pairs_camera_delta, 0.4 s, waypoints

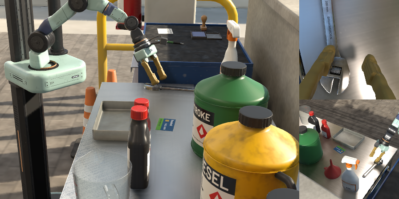R 33 -80 1651, 44 89 9, -49 33 -81, 46. Camera 1517, 2 -92 -39

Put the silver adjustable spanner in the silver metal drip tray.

position x=+28 y=+3 z=-10 rotation rx=-1.3 ry=+5.8 rz=+0.4
